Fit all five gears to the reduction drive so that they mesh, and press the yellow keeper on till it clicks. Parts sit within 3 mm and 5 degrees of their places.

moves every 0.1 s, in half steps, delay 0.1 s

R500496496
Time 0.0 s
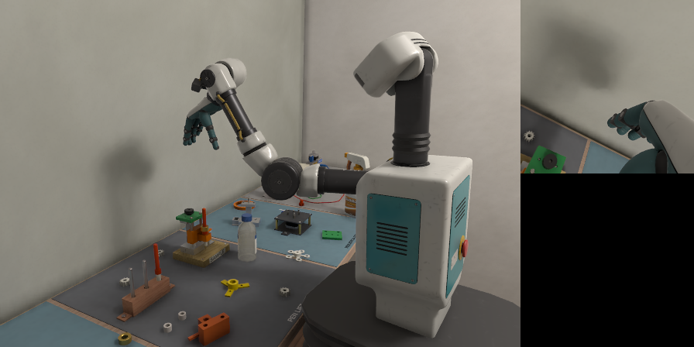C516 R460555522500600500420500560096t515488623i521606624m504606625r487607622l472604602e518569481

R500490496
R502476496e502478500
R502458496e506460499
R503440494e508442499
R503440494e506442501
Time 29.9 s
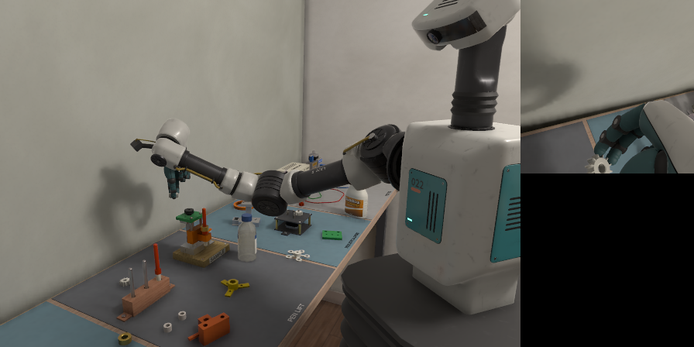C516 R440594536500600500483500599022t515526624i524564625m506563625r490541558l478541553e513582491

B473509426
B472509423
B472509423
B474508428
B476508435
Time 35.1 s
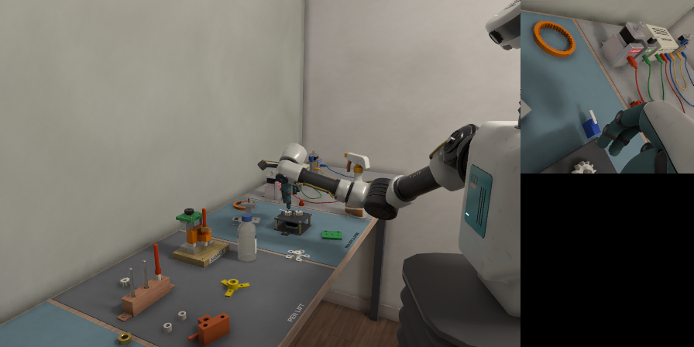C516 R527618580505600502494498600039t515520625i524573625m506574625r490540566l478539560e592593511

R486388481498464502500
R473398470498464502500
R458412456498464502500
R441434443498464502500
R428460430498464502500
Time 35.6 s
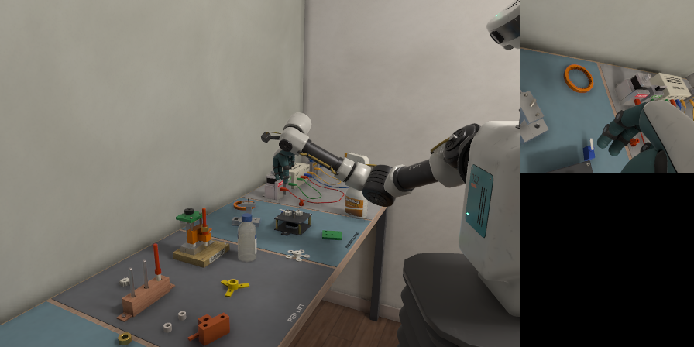C516 R520594574503600502465499594039t515520625i524573625m506574625r490540566l478539560e591585516

R422482423498464502500
R420494423498464502500
R426498429498466504500
R433496434498468504500
R454496452500478502500
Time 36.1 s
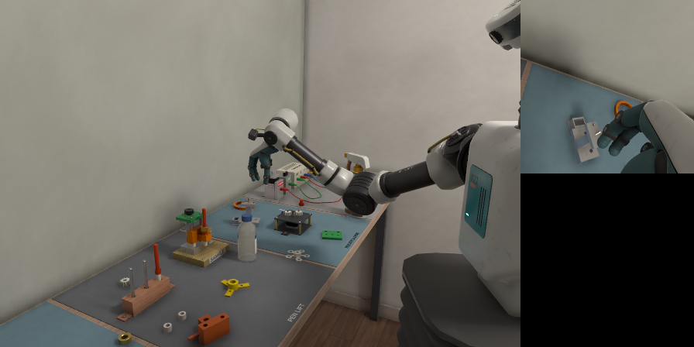C516 R501591556501600500438500579039t515520625i524573625m506574625r490540566l478539560e576587506

R478496474
hold
hold
hold
hold
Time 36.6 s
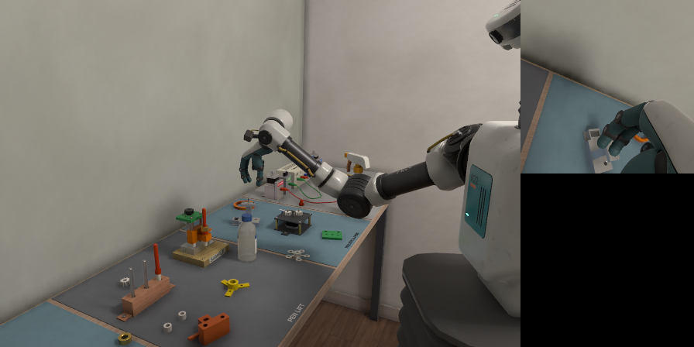C516 R496591552500600500433500574039t515520625i524573625m506574625r490540566l478539560e571588502

hold
R500496496
R500498496
hold
hold
hold
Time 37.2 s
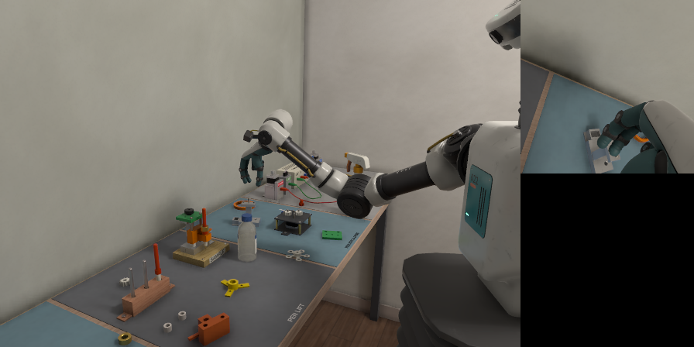C516 R496591552500600500433500574039t515520625i524573625m506574625r490540566l478539560e571588502

B501500501
B506499509
B516498523
B527497540
B536497553
B540496560
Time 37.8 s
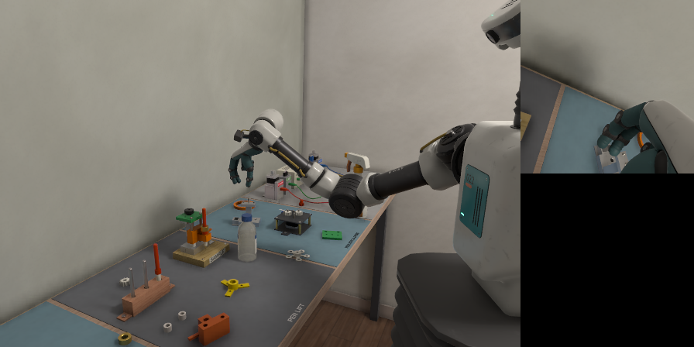C516 R484590546499600501429499570039t515520625i524573625m506574625r490540566l478539560e560588501

B542496562
R502494496 B538497556
B530498546
B520498532
B509499515
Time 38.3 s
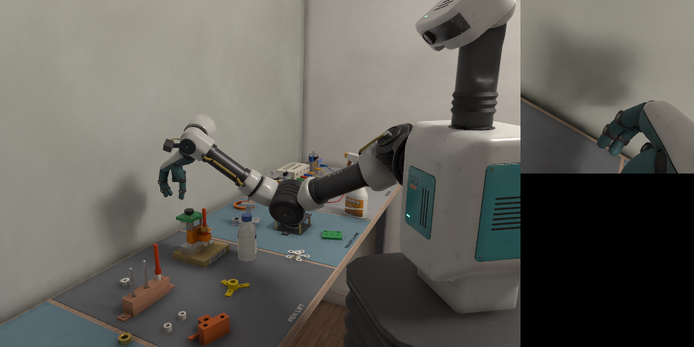C516 R436592519501600500416500555039t515520625i524573625m506574625r490540566l478539560e522588491

hold
hold
hold
hold
hold
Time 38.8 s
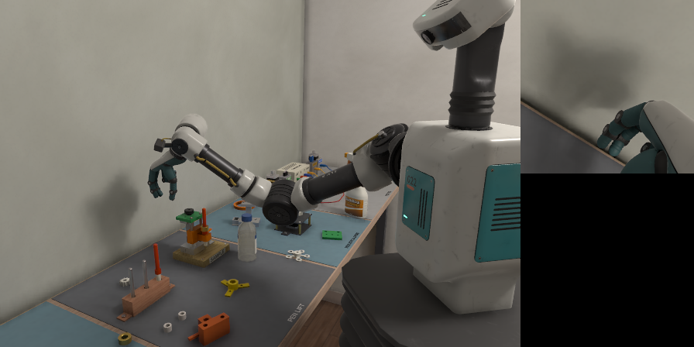C516 R433591516500600501415499553039t515520625i524573625m506574625r490540566l478539560e518588489

hold
hold
hold
hold
hold
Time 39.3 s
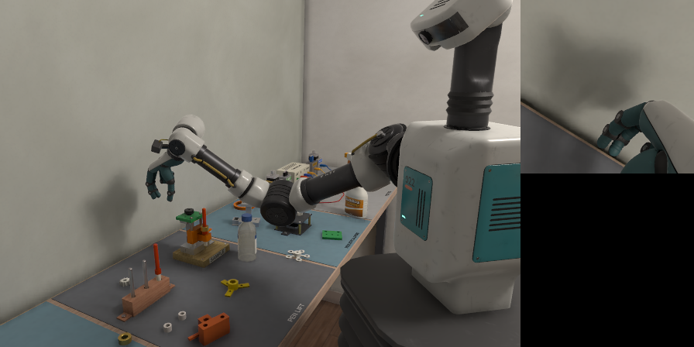C516 R432591515500600500415500553039t515520625i524573625m506574625r490540566l478539560e518588489

R483496466500490500500
R462496432500478500500
R446496405500470500500
R444498401500468500500
R446510403500466500500
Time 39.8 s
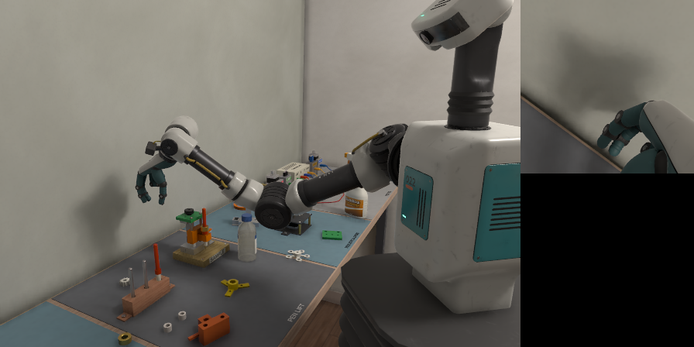C516 R425591505500600500409500542039t515520625i524573625m506574625r490540566l478539560e513587481

R448528409500466502500
R458558426500466502500
R469582443500466502500
R481600462500466500500
R488606473500466500500
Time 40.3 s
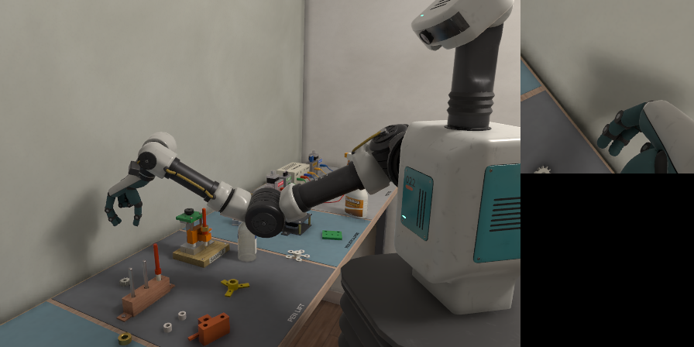C516 R413602485500600501401500515039t515520625i524573625m506574625r490540566l478539560e508587468

R494608481500468500500
R497600488500470502500
R501584494500474502500
R502566498500480502500
R504536500
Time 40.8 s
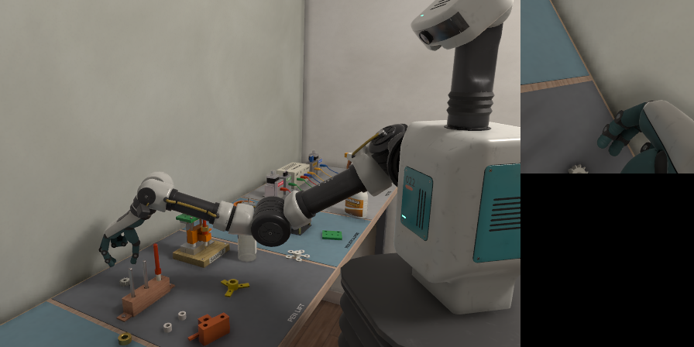C516 R411627481500600501401500488039t515520625i524573625m506574625r490540566l478539560e511592468

R504512498500496500500
hold
hold
hold
R502512500
